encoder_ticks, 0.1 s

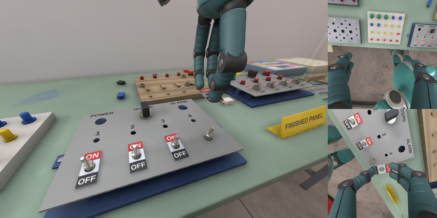R joints 90 62 -67 128 98 -93 105, 337 -151 115, -5 -5 -100, 94 -34 -3, 30, tips 0 -24 146, 12 23 147, -12 23 147. L joints 15 138 24 103 -37 99 -59, 306 315 391, 0 0 -100, 0 -100 0, 126, tips 0 75 145, 12 -74 147, -12 -74 147. Torso joints 472. Base. Head -18 33. Camera 192 -27 183, 80 -26 -54, -30 -95 0
3075,2757,1281,3503,3160,993,3248,30,0,-24,146,12,23,147,-12,23,147,2223,3614,2323,3220,1628,3176,1380,126,0,75,145,12,-74,147,-12,-74,147,472,0,0,2048,1846,2424

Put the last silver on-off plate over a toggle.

3051,2749,1278,3578,3125,1015,3215,15,0,-14,143,12,15,145,-12,16,145,2224,3615,2324,3220,1628,3176,1381,126,0,75,145,12,-74,147,-12,-74,147,472,0,0,2048,1846,2422
